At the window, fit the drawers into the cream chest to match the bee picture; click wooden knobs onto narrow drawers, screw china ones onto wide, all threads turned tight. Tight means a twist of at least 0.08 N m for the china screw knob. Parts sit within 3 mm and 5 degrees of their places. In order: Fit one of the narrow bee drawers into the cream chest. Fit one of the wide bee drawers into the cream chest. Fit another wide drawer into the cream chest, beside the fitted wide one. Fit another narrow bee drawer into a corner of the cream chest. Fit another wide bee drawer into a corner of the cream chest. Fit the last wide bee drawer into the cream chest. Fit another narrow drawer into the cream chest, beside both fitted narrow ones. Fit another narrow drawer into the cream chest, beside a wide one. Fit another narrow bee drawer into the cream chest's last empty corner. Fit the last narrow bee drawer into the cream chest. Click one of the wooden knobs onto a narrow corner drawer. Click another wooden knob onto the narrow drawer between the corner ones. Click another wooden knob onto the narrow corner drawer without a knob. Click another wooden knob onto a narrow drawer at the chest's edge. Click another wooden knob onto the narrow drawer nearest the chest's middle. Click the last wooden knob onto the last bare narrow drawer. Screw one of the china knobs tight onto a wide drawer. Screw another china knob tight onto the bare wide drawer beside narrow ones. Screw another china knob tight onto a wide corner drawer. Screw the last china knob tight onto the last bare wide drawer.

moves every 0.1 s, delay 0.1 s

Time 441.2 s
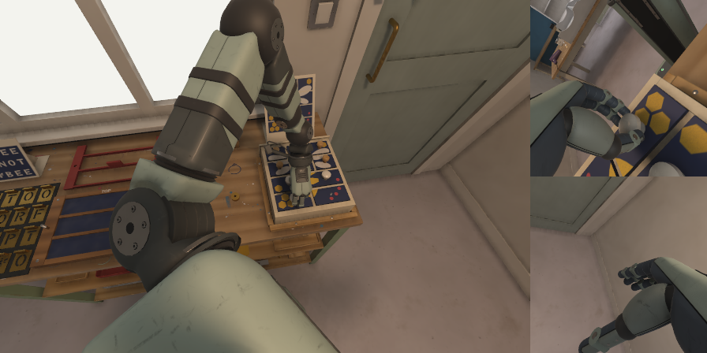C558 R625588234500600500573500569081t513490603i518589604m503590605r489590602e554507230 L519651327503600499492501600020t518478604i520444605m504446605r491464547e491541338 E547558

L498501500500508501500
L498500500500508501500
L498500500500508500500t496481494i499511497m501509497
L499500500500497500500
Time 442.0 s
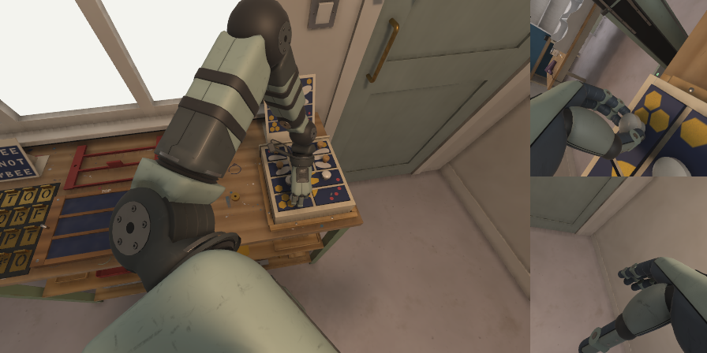C558 R625588233500600500573500569081t513490603i518589604m503590605r489590602e555507230 L519651327503600499499501600020t519477604i520443605m505445605r491464547e493541336 E547558

Lt498490498i499506499m500505498
Lt499500500i500501500m500501500
Lt500501500i500499500m500499500
hold
Lt499500500i500499500m500499500
Lt499501500i500499500m500499500
L499499499t499505500i500495500m500495500
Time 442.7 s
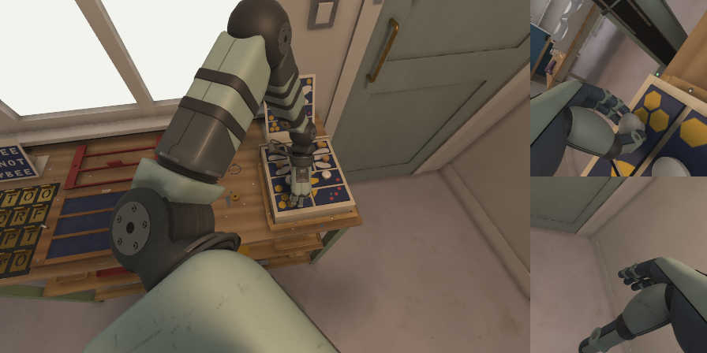C558 R625588234500600500573500569081t513490603i518589604m503590605r489590602e554507230 L519652327503600499499501600024t520479604i520441606m504443606r491464547e493542336 E547558

Lt496508500i500493499m501491499r500501504
Lt495506500i500495499r500502505
Lt495503500i500498500m501496500r500502506
Lr500501505
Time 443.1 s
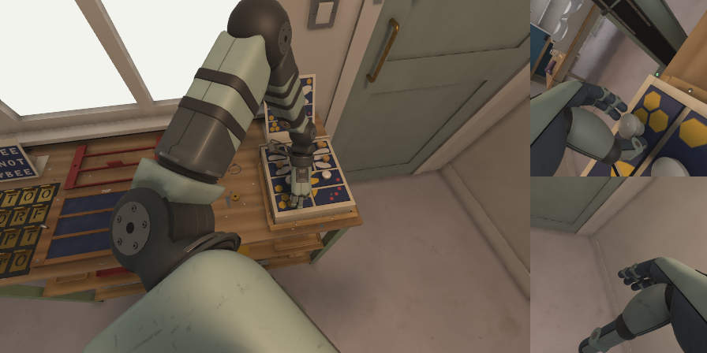C558 R625588233500600500573500569081t513490603i518589604m503590605r489590602e555507230 L519651327503600499499501600038t516486604i520435605m505435605r491466551e493541336 E547558

hold
Lt499500500
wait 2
L499498499
L497492501500498500500
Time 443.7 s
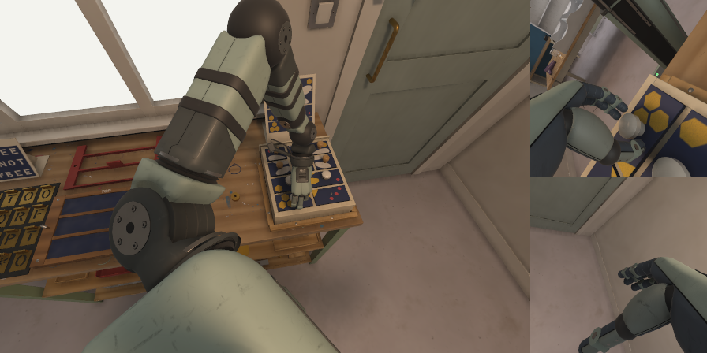C558 R625588233500600500573500569081t513490603i518589604m503590605r489590602e554507230 L519651327503600499499501600038t513486604i520435605m505435605r491466555e493541336 E547558

L494480504500495500500
L484478510500489500500
L472487518500483500500
L463496524500479500500
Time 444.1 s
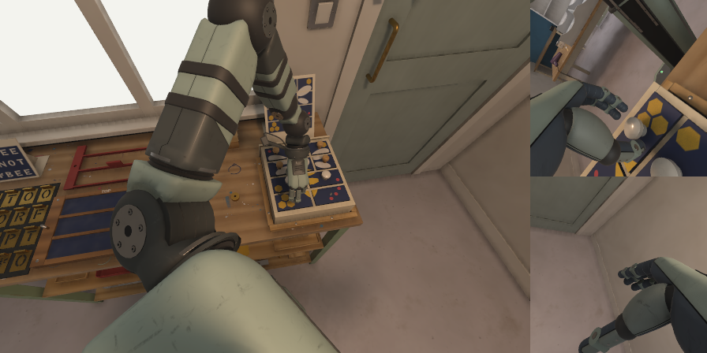C558 R625588234500600500573500569081t513490603i518589604m503590605r489590602e554507230 L515645330503600500488501599038t513486604i520435605m505435605r491466555e487536336 E547558

L461500527501476500500
L463500526501475501500
L465500524500474501500
L466499523500473500500
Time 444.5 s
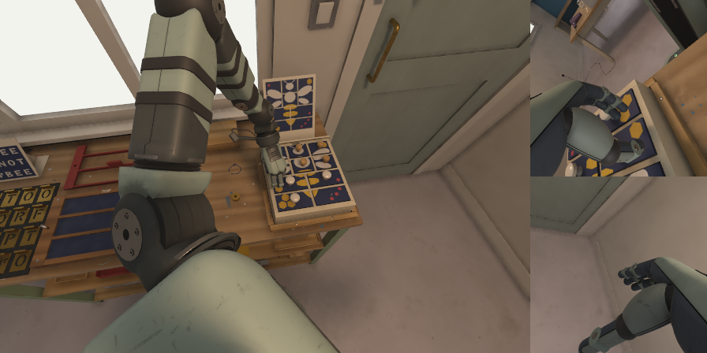C558 R625588233500600500573500569081t513490603i518589604m503590605r489590602e555507229 L499645342503600501451500587038t513486604i520435605m505435605r491466555e466535341 E547558

L466499522500472500500
L467499522501471500500
L467499522501471501500e456504494
L468499521500470501500e459504491
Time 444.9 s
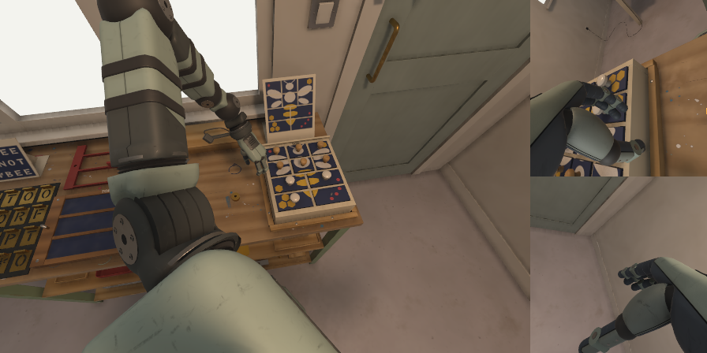C558 R625588234500600500573500569081t513490603i518589604m503590605r489590602e555507230 L485645352502600502420501560038t513486604i520435605m506435605r491466555e447536340 E547558

L469499521500470501500
L470500520501470500500e475502491
L470499520501470500500e487500495
L469499520500469500500e497498498
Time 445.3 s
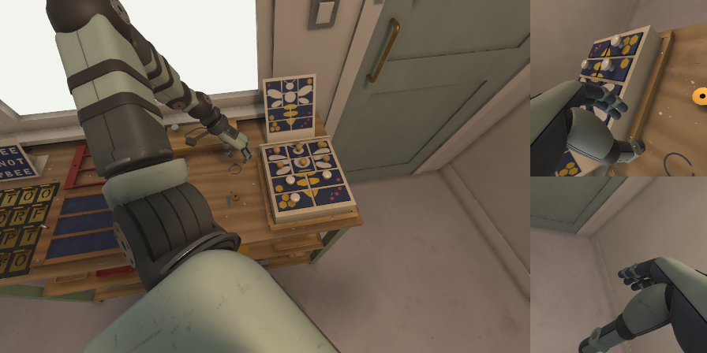C558 R625588234500600500573500569081t513490603i518589604m503590605r489590602e555507230 L474645360501600502403501526038t513486604i520435605m506435605r491466555e437537337 E547558

L469499521500469501500e502499501
L470499521501470501500e505501503
L471498521501470500500e502501501
L470498520501469500500e499503501
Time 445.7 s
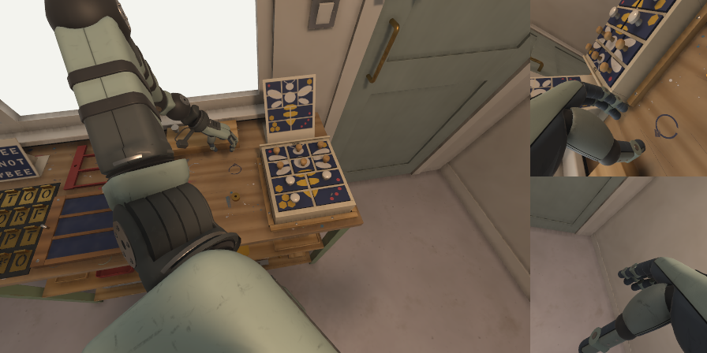C558 R625588234500600500573500569081t513490603i518589604m503590605r489590602e555507230 L461645370499600502402500482038t513486604i520435605m506435605r491466555e437537336 E547558

L470499520501469500500e498502500
L469499520501470500500e497502500
L469499521500470500500e500503502
L470498521501470500500e500503502
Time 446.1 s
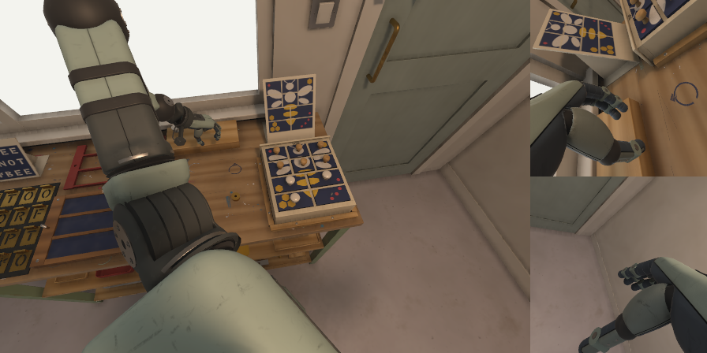C558 R625588234500600500573500569081t513490603i518589604m503590605r489590602e555507230 L449645379499600501419500441038t513486604i520435605m506435605r491466555e436537336 E547558

L469499521501470500500
L469499521501471500500e499503501
L467498522501471500500e504504504
L467498522501471500500e503505504
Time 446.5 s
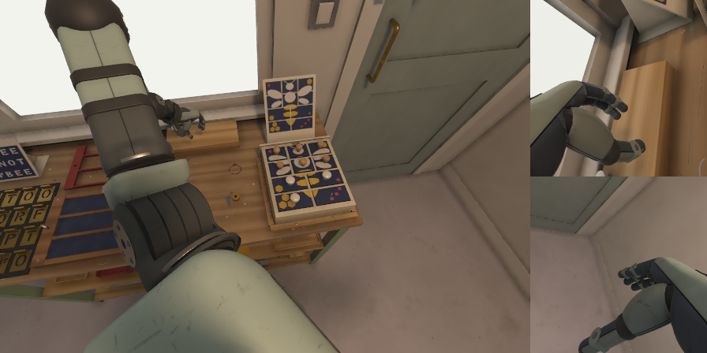C558 R625588234500600500573500569081t513490603i518589604m503590605r489590602e555507230 L436645389499600501450500413038t513486604i520435605m506435605r491466555e435538337 E547558

L467499523501472500500
L466499524500473500500
L465498524500474500500
L465500524501476500500
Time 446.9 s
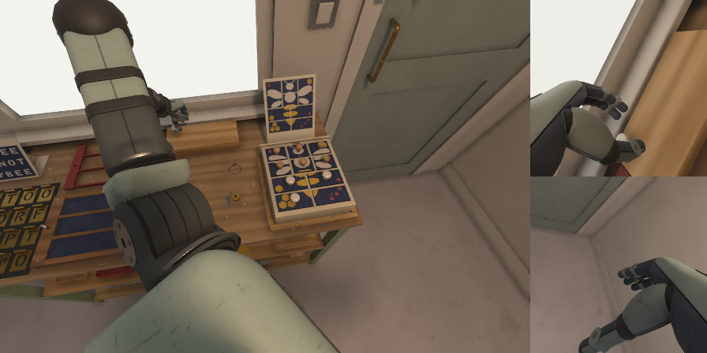C558 R625588234500600500573500569081t513490603i518589604m503590605r489590602e555507230 L422645399499600500488500401038t513486604i520435605m506435605r491466555e435541338 E547558

L466504523501478500500
L473510517501482500500
L486517508501486500500
L496516501500492500500
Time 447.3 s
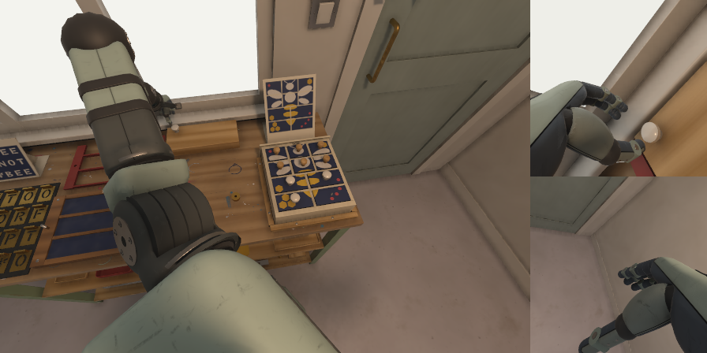C558 R625588234500600500573500569081t513490603i518589604m503590605r489590602e556507230 L410648408500600500517500402038t513486604i520435605m506435605r491466555e432547339 E547558

L500508499
L501500498501499501500
hold
L500498498500500500500
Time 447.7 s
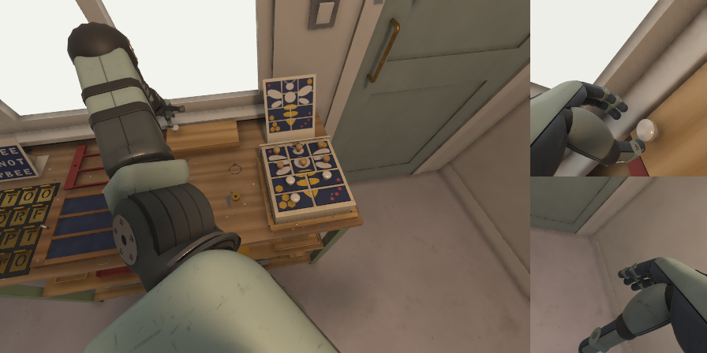C558 R625588233500600500573500569081t513490603i518589604m503590605r489590602e556507229 L410652408499600500523500403038t513486604i520435605m506435605r491466555e431551340 E547558

L500499499
hold
hold
hold
hold
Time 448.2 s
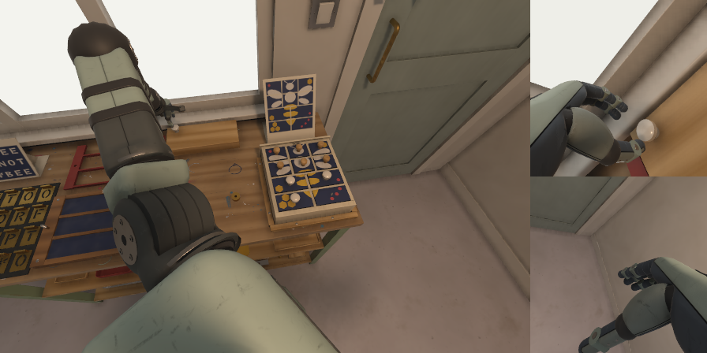C558 R625588234500600500573500569081t513490603i518589604m503590605r489590602e556507230 L410652408500600500523500403038t513486604i520435605m506435605r491466555e432551340 E547558

L501498497
L502498497
hold
hold
hold
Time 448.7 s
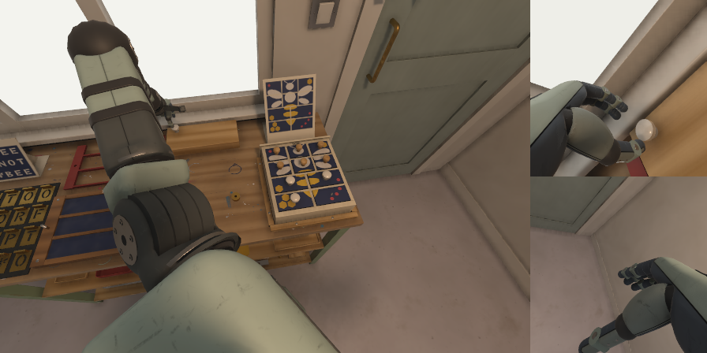C558 R625588234500600500573500569081t513490603i518589604m503590605r489590602e555507230 L410652408500600500523500403038t513486604i520435605m506435605r491466555e432550340 E547558

L499505499500493500500t500499500i500501500m500501500
L499511501501486500500
L500516501501482500500
L500517501501483500500
